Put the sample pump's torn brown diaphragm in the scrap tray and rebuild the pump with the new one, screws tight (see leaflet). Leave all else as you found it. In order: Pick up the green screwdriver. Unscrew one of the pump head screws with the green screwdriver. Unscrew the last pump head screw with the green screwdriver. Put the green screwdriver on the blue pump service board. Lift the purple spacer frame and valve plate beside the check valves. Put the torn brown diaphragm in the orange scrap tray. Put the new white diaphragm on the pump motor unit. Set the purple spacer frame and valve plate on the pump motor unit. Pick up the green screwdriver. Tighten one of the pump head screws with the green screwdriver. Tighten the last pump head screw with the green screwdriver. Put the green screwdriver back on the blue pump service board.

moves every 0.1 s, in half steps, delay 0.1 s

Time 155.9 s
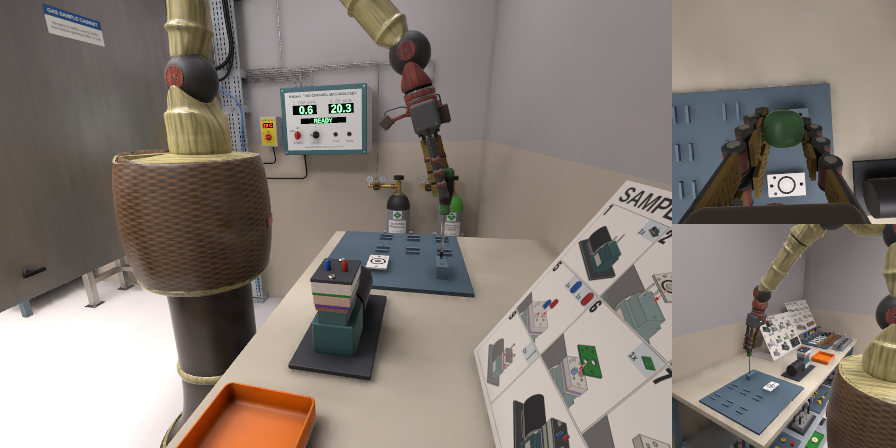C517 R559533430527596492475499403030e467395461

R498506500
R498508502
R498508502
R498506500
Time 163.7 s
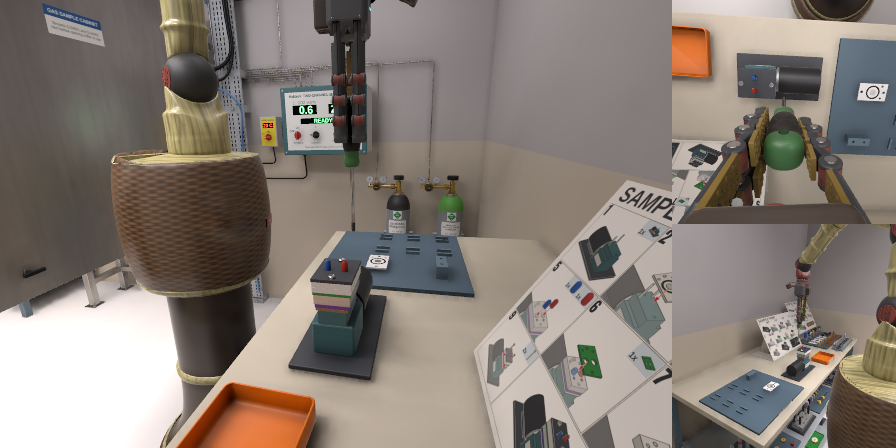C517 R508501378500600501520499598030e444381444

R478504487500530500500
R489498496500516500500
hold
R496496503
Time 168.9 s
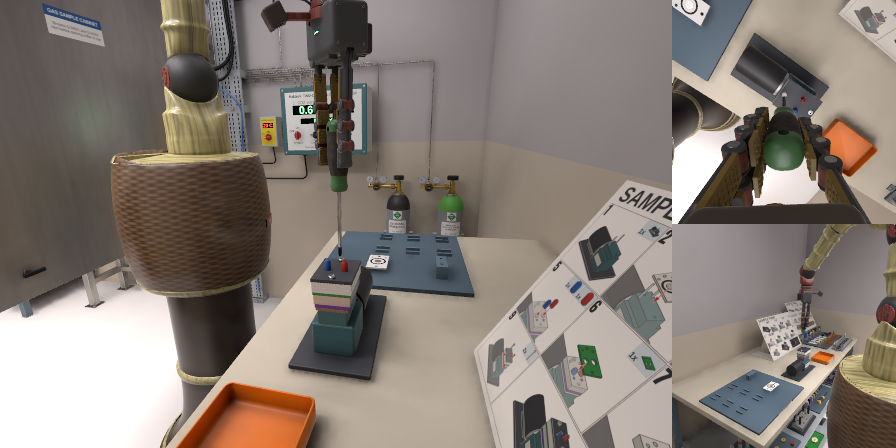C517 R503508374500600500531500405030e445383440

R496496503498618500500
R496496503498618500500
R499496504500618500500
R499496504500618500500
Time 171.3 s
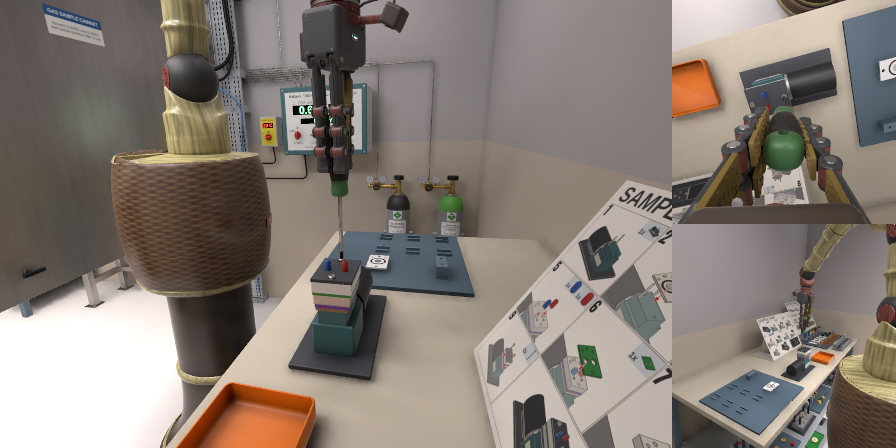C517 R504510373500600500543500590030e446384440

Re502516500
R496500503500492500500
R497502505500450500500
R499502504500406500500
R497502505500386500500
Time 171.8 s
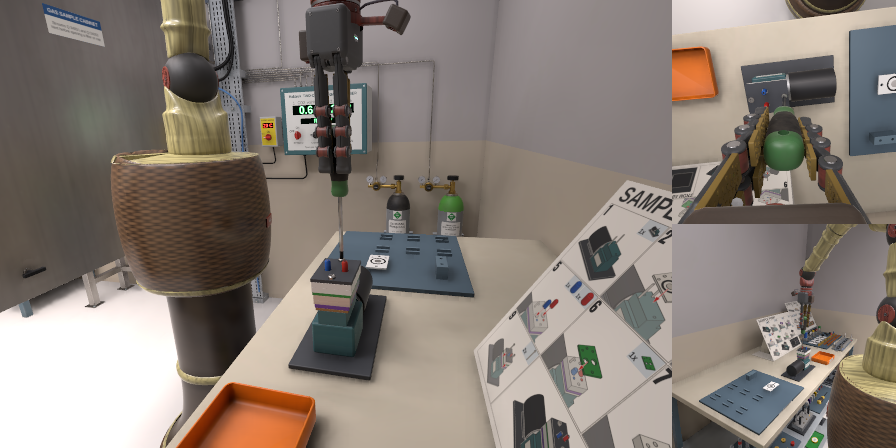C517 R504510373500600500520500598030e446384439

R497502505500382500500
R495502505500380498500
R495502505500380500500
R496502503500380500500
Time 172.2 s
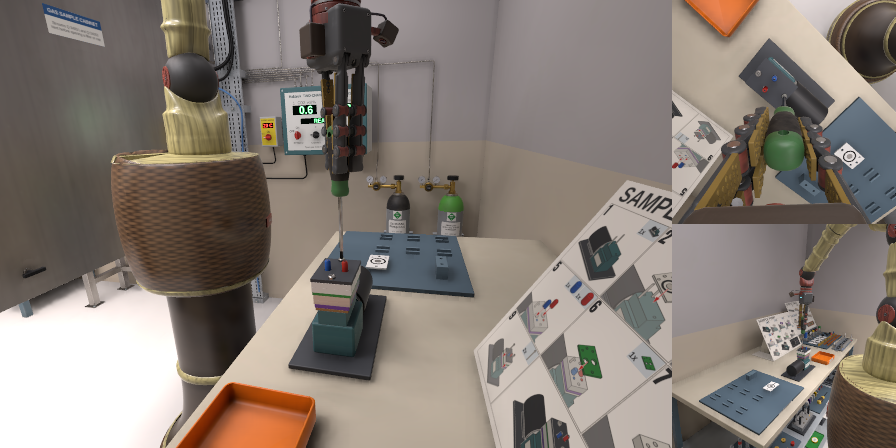C517 R504510374500600500439500579030e446384440

R496502503500380500500
R496502503500380500500
R496502503500380500500
R496502503500380500500
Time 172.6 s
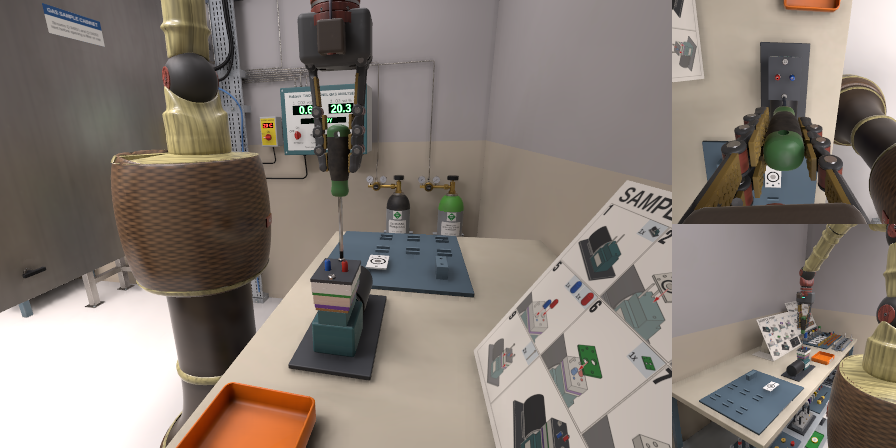C517 R504510374500600500400500505030e446384440

R494502503500380500500
R494502503500380500500
R496502503500380500500
R496502503500380500500
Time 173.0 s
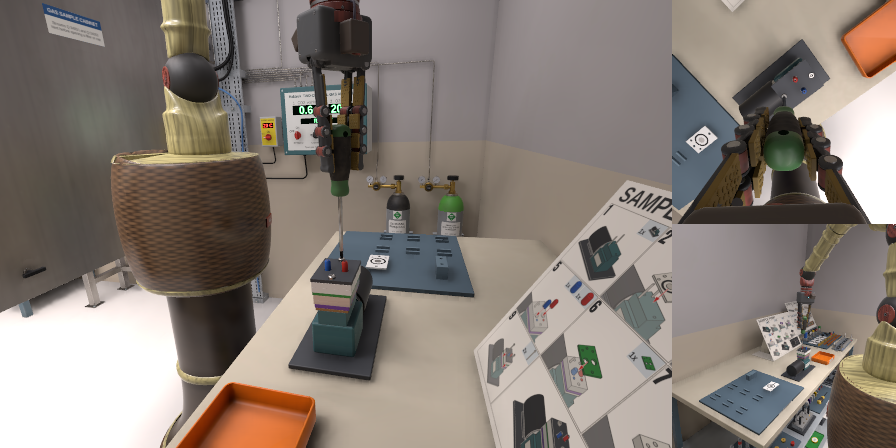C517 R504510374501600500432501427030e446384439

R496502503500380500500
R496502503500380500500
R496502503498380500500
R496502503498380500500
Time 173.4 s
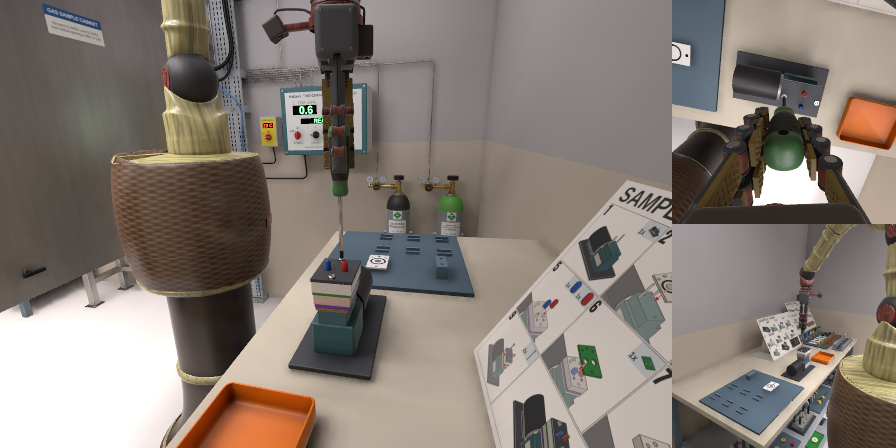C517 R504510373500600501512501401030e446384439

R496502503498380498500
R496502503500380498500
R496500503500388500500
R496492503498428500500
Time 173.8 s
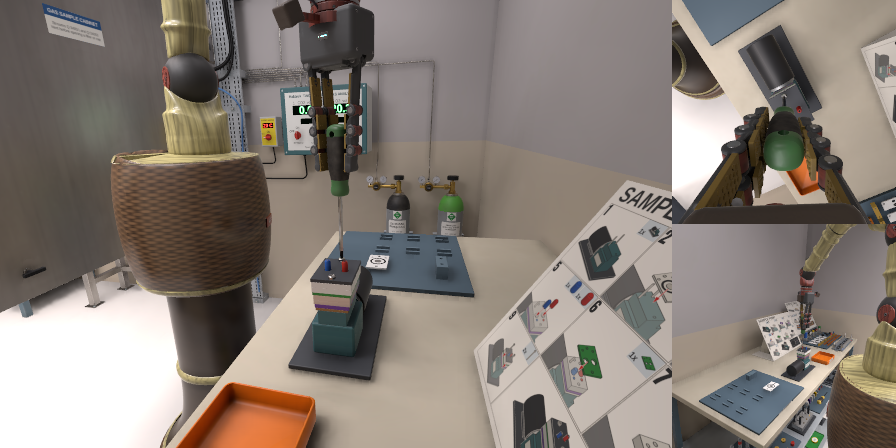C517 R504510373500600501583500445030e446384439

R497484505498480500500
R497482505498542500500
R497488505498590500500
R496496503500614500500
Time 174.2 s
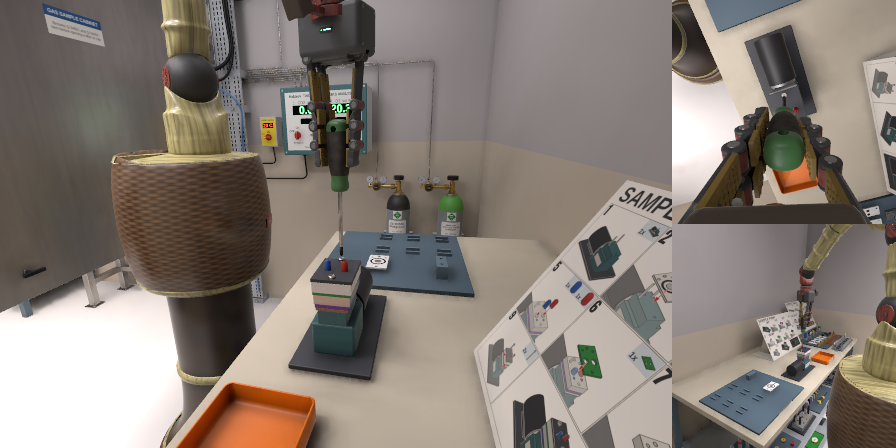C517 R504508374500600500582500443030e445383440

R498496502500618500500
R498496502500618500500
R498496502500616502500
R496496503500616502500
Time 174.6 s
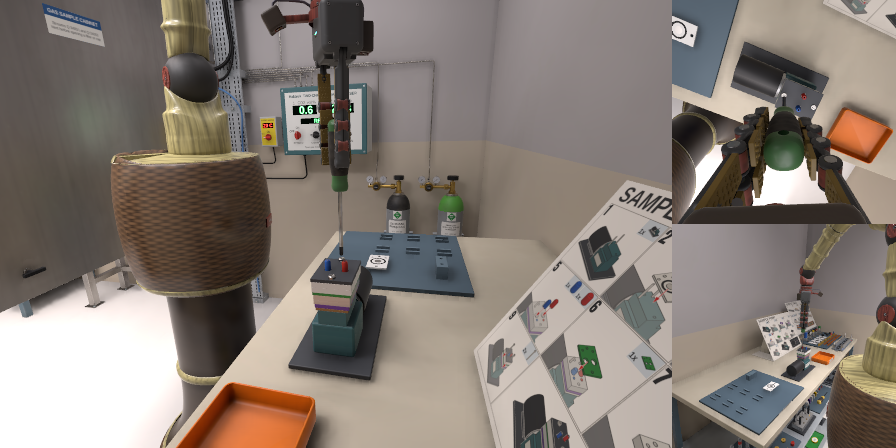C517 R504508374500600500510500400030e445382440

R496496503498618500500
R496496503498618500500
R499496504500618500500
R498496502500618500500
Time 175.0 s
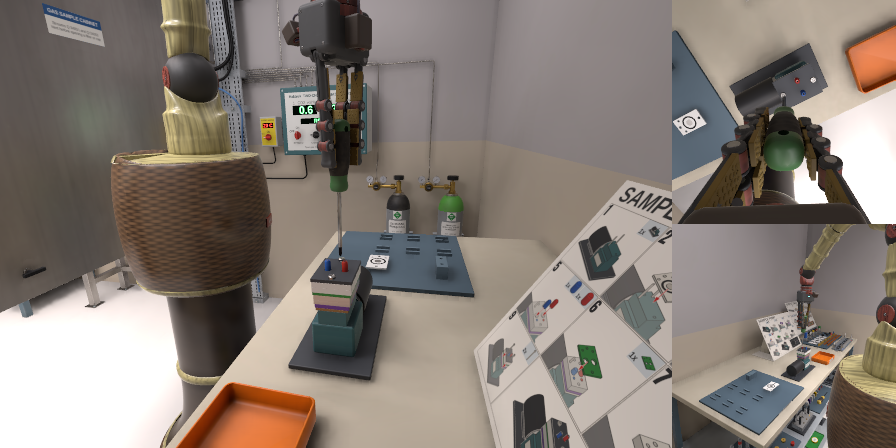C517 R504508374500600500430500428030e445382440

R498496502500618500500
R498496502500618500500
R497496505498618502500
R497496505498616502500
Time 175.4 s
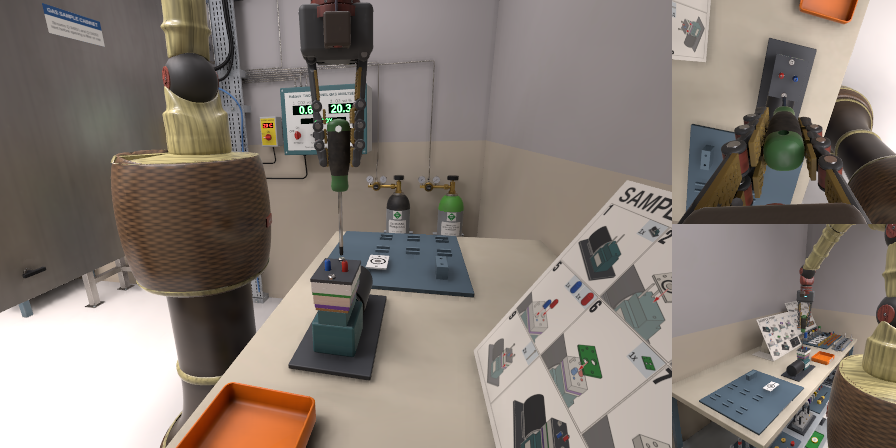C517 R504508374500600500400500507030e445382440

R498496502500616500500
R498496502500618500500
R498496502500618500500
R498496502498618500500
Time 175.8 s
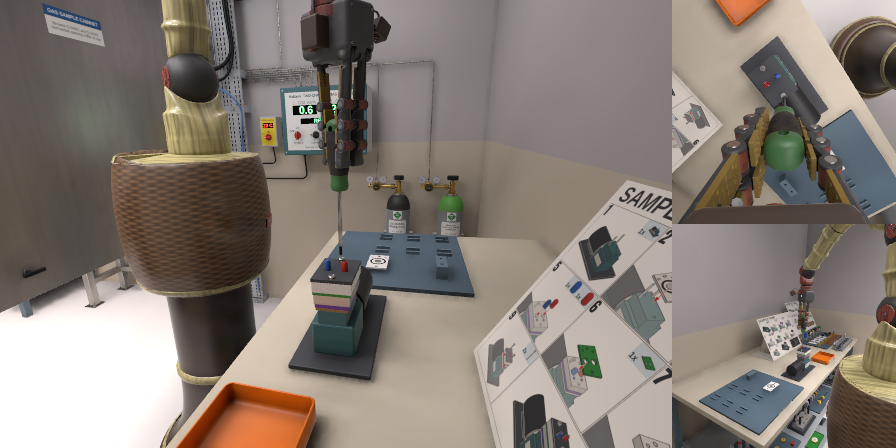C517 R504508374500600501441499581030e446382440

R496496503498618500500
R496496503498618500500
R498498502500610500500
R498506502500570500500
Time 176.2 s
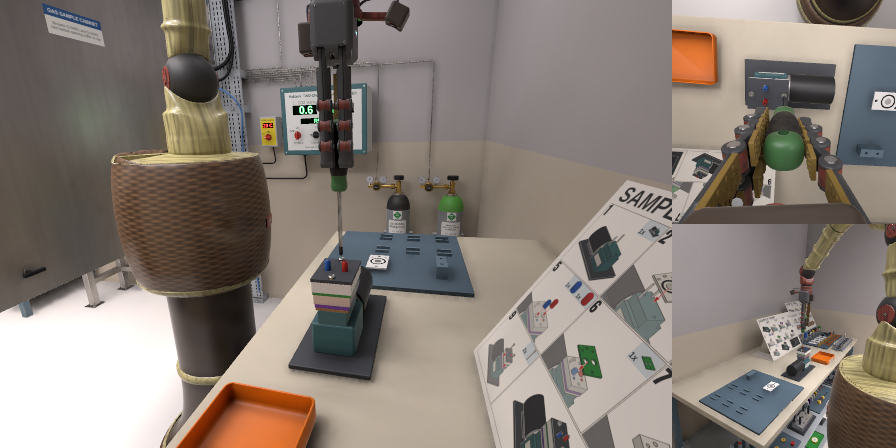C517 R504508374500600500523500597030e445382440

R498512502
R498508502
R496502503500500500500
Re497530505
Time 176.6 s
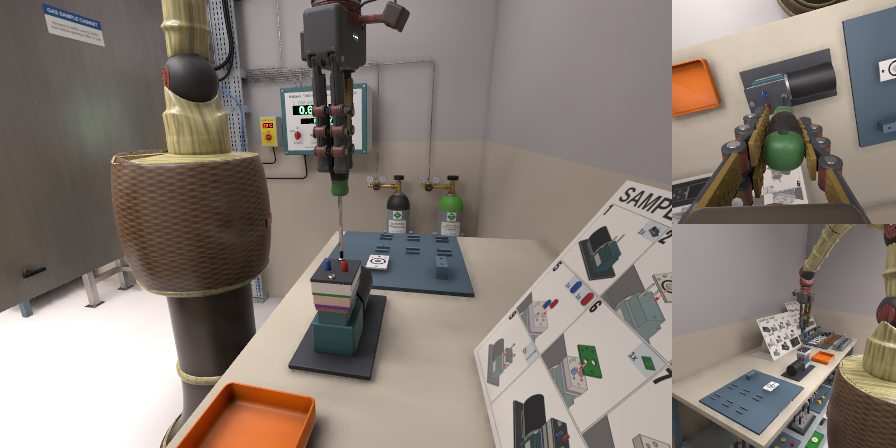C517 R504510373500600500543500591030e446383439

Re497530505
hold
R499502504500492500500
R499502504500452500500
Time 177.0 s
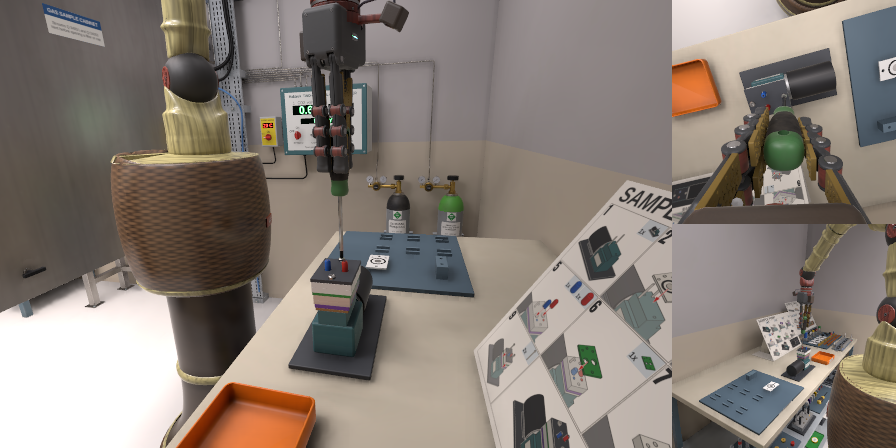C517 R504510373500600500542500591030e446383439

R499502504500408500500
R497502505500384500500
R497502505500380498500
R494502503502380498500
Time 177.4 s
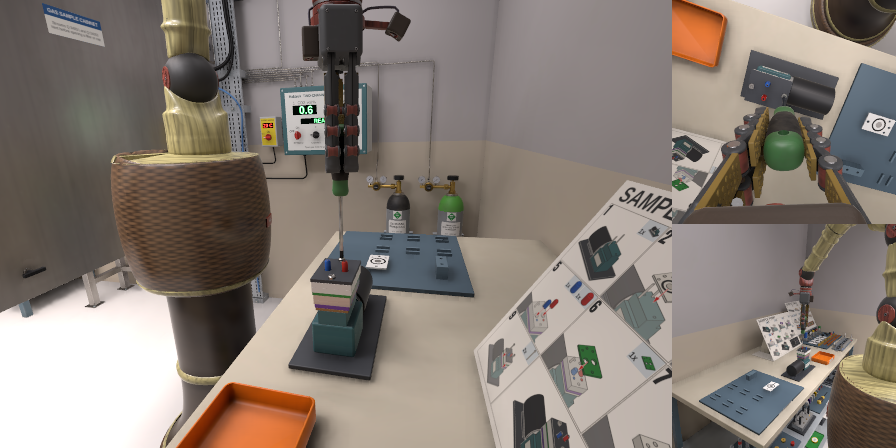C517 R504510374500600500478500598030e446383439

R496502503502380500500
R496502503500380500500
R497502505500380500500
R496502503500380500500
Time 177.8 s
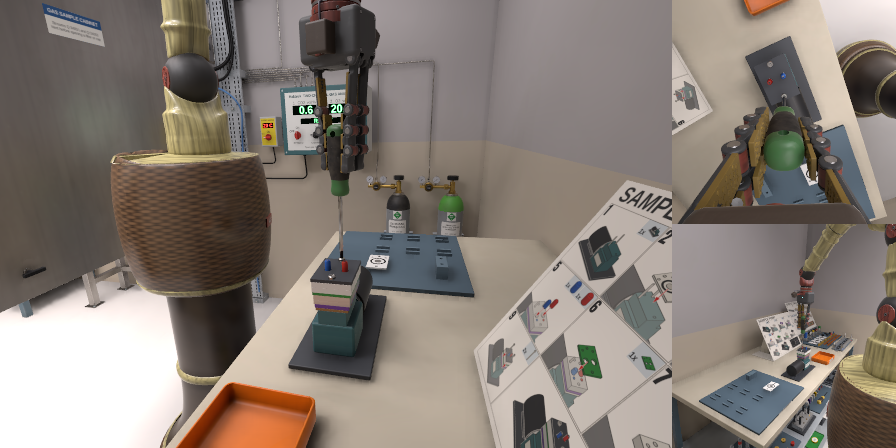C517 R504510374500600500411500546030e446383439

R496502503500380500500
R496502503500380500500
R496502503500380500500
R496502503500380500500
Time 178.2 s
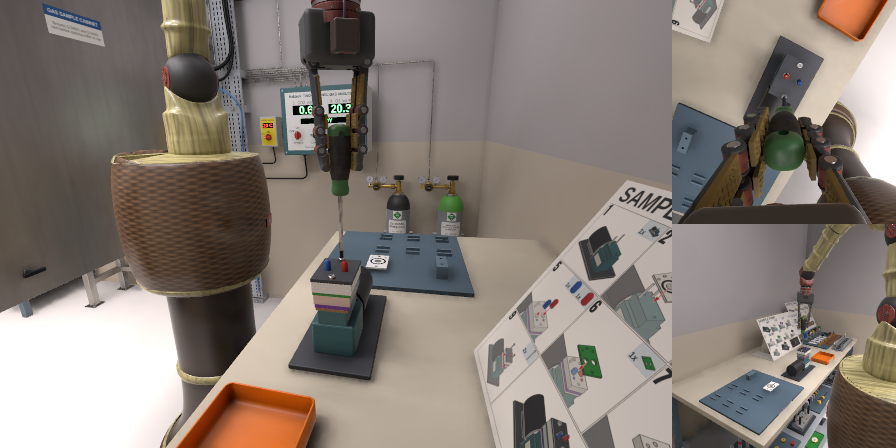C517 R504510374500600500407500462030e446383439

R496502503500380500500
R496502503500380500500
R496502503500380500500
R496502503500380500500
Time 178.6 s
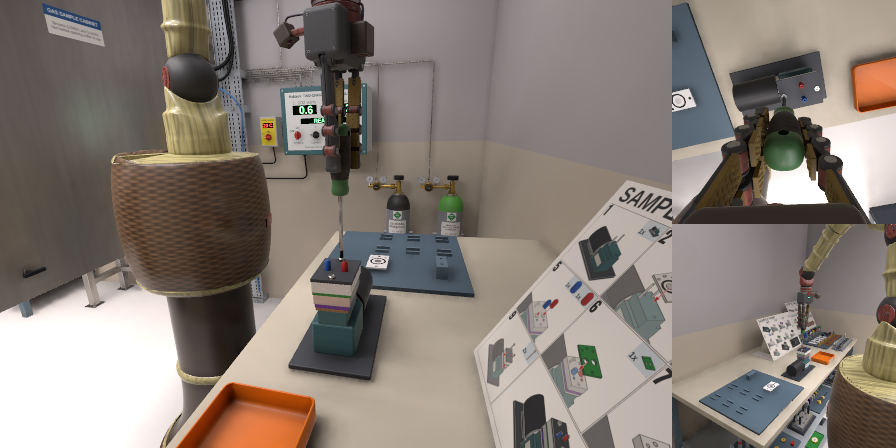C517 R504510374500600500469500405030e446383439

R496502503500380500500
R496502503500380500500
R496502503500380498500
R496502503500380498500
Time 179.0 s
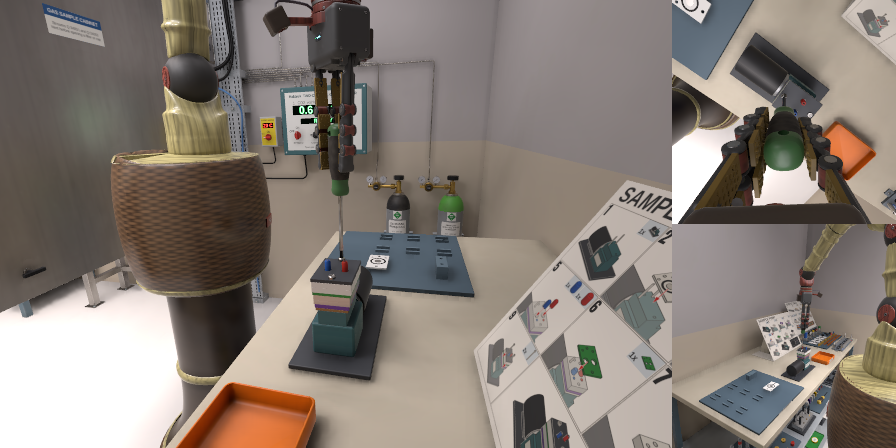C517 R504510373500600501553500415030e446383439

R496500503500388500500
R498492502500428500500
R496484503498480500500
R497484505498542500500
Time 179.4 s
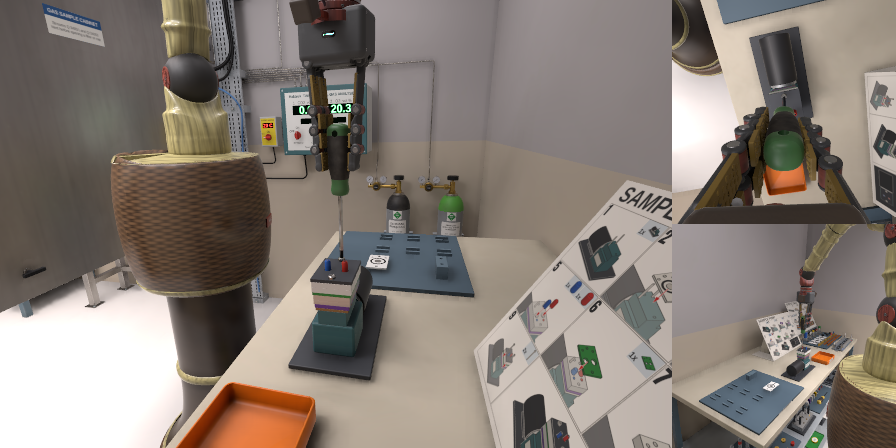C517 R504510373500600501593500463030e446383439

R497488505500590500500
R497494505500614500500
R498496500500618500500
R498498502500618502500
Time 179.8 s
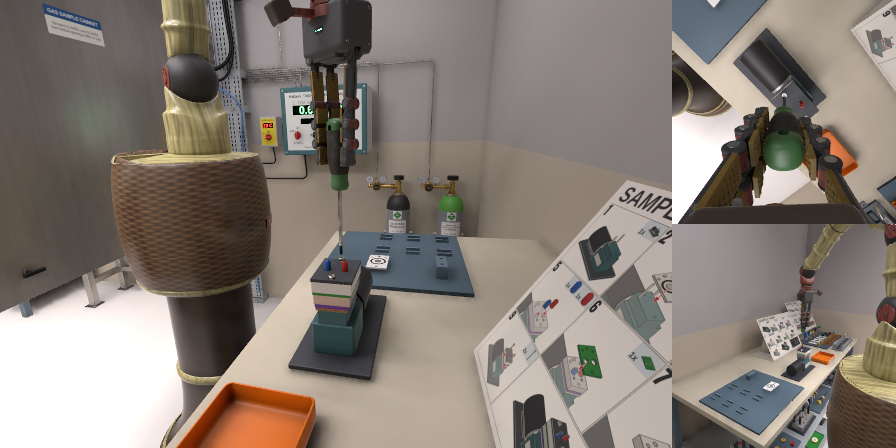C517 R504508374500600500551500414030e445382440

R498496502500618502500
R496496503498616502500
R497496505498616500500
R497496505498618500500
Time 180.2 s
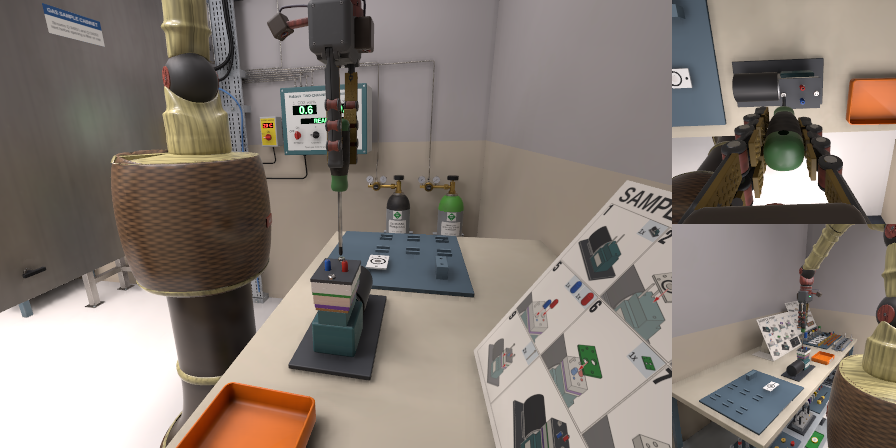C517 R504508373500600500467500405030e446382439

R498494502500618500500
R498496502500618500500
R498496502500618500500
R498496502498618500500
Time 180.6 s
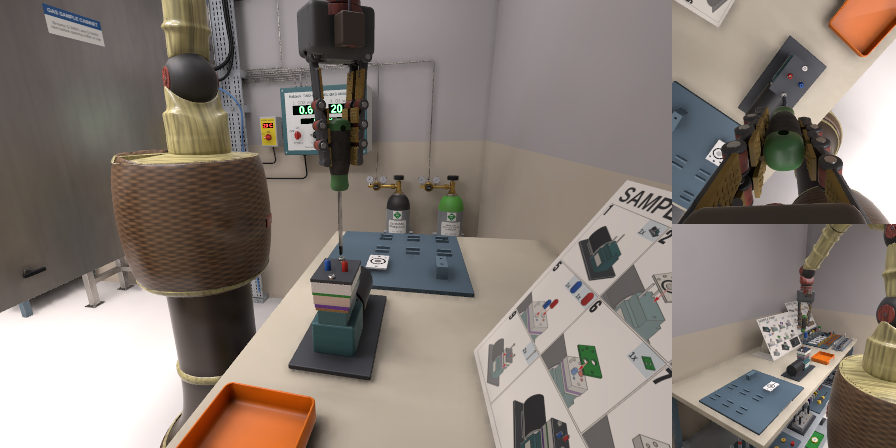C517 R504508374500600500407500464030e446382439

R498494502498618500500
R498496502500618500500
R498496502500616500500
R498496502500616502500
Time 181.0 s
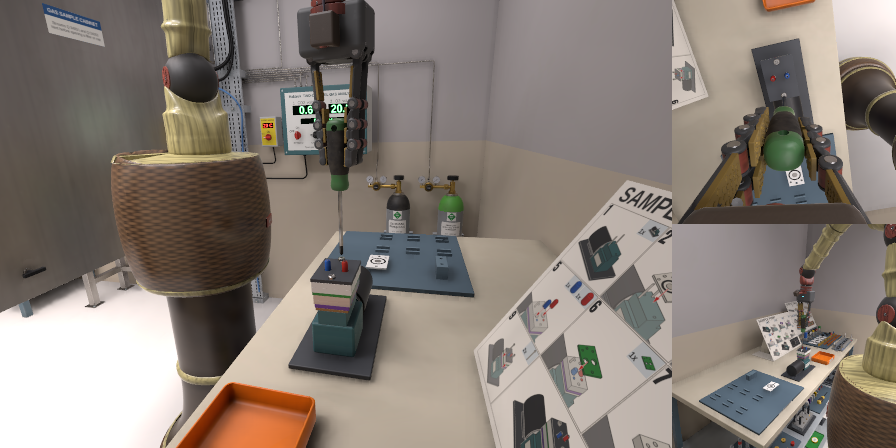C517 R504508374500600500413500548030e446382440

R498496502498618502500
R498496502498618500500
R496496503498618500500
R496496503500618500500
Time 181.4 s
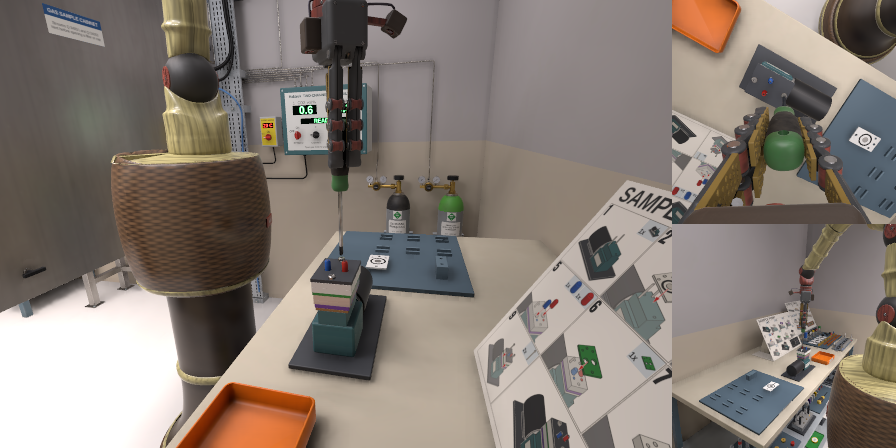C517 R504508374500600500480500598030e446382439

R496498503500610500500
R498504502498570500500
R498512502498526500500
hold
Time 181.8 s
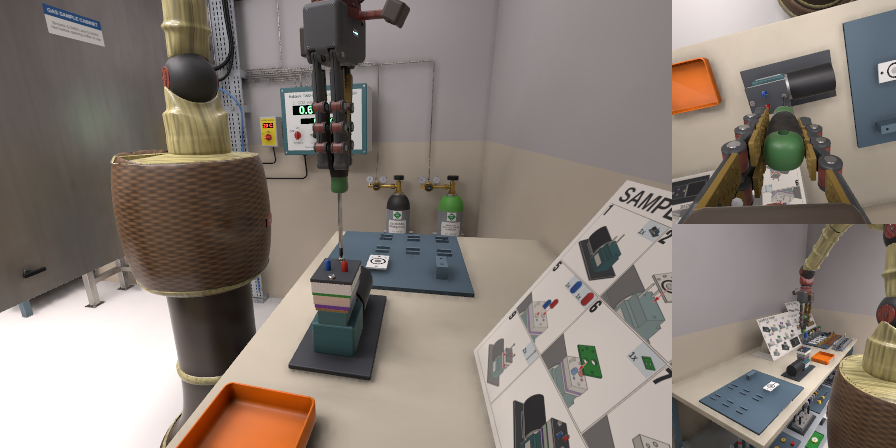C517 R504510374500600500543500590030e446382439

R496502503
Re495534507
Re495534507
hold
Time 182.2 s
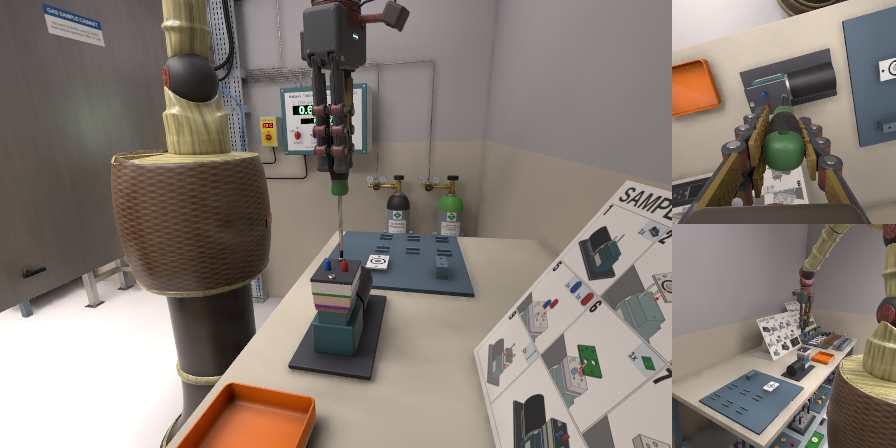C517 R504510373500600500543500590030e446382439

hold
R499502504500452500500
R499502504500404500500
R497502505500382498500
R497502505502380498500
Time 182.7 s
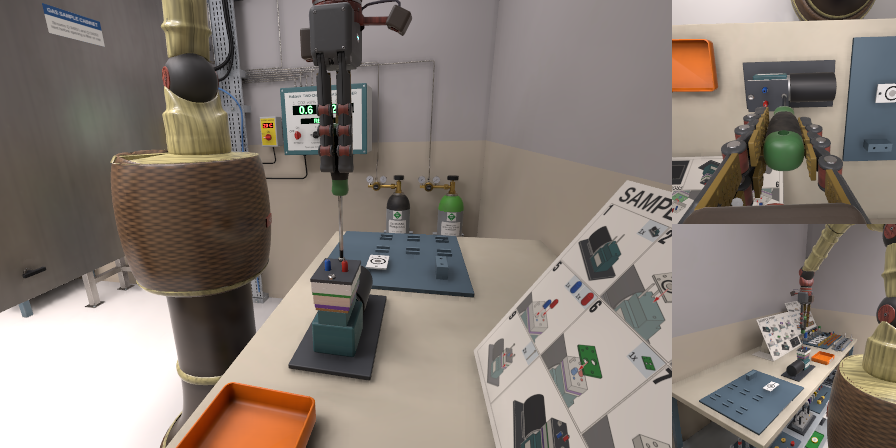C517 R504510374500600500511500599030e447382439

R497502505502380498500
R497502505500380500500
R497502505500380500500
R495502505500380500500
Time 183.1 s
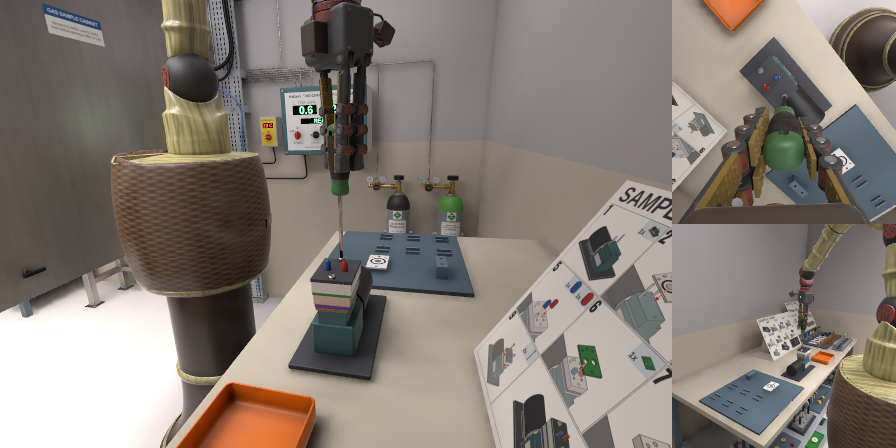C517 R504510374500600500431500572030e447382439

R494502503502380500500
R494502503502380500500
R496502503500380500500
R496502503500380500500
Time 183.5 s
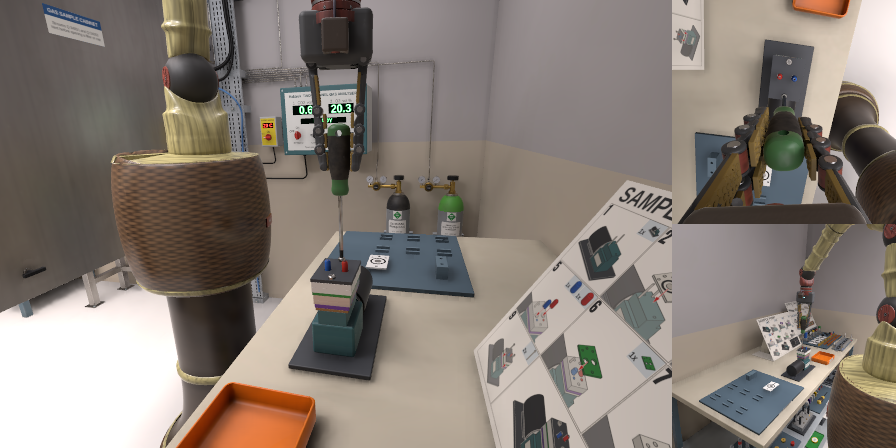C517 R504510374500600500400500494030e447382439

R496502503500380500500
R496502503500380500500
R496502503500380500500
R496502503500380500500
